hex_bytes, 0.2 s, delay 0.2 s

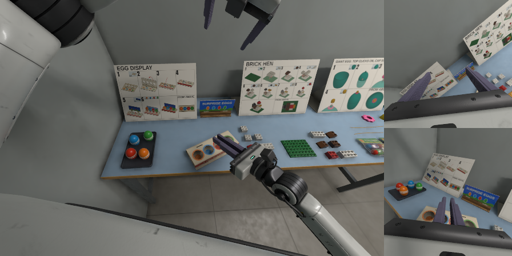R 104 422 296, -57 26 78, 81 -1 59, 13. L 99 108 446, 1 70 72, 88 34 -34, 112. Base. Head 10 50. Camera 559, 0 77 64, 100 0 0

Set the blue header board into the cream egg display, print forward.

7FC8037FB800800800E558008008008008008001F98F8810953800800
